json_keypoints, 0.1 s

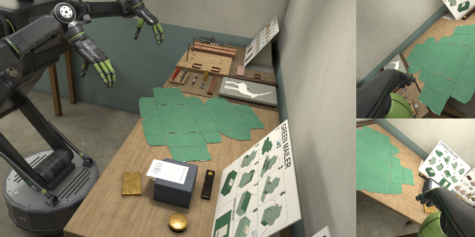R 457 -181 1055, 0 0 -100, 100 0 0, 96, tips 15 -12 123, 21 106 124, 4 106 125, -13 107 122, -28 104 102. L 463 221 1085, 0 0 -100, -100 0 0, 96, tips 15 12 123, 21 -106 124, 4 -106 125, -13 -107 122, -28 -104 102. Base. Camera 980 -975 1507, -22 81 -54, 94 33 10
{"right": {"points": [457.7, -181.4, 1175.5, 399.3, -181.3, 1055.7, 515.3, -181.4, 1055.3], "thumb": [14.9, -12.0, 123.1], "index": [21.1, 105.6, 124.2], "middle": [3.9, 106.3, 125.3], "ring": [-12.6, 106.7, 121.6], "little": [-28.2, 104.4, 102.2]}, "left": {"points": [463.6, 220.8, 1205.0, 405.3, 220.7, 1085.2, 521.3, 220.7, 1084.9], "thumb": [15.0, 12.0, 123.1], "index": [21.1, -105.6, 124.2], "middle": [4.0, -106.2, 125.3], "ring": [-12.5, -106.9, 121.5], "little": [-28.1, -104.4, 102.2]}, "base": [0.0, 0.0, 0.000]}

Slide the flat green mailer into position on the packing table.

{"right": {"points": [455.1, -181.4, 1176.9, 396.9, -181.3, 1057.0, 512.9, -181.4, 1056.8]}, "left": {"points": [460.9, 220.7, 1206.4, 402.8, 220.7, 1086.5, 518.8, 220.6, 1086.3]}, "base": [7.6, -0.1, 0.007]}
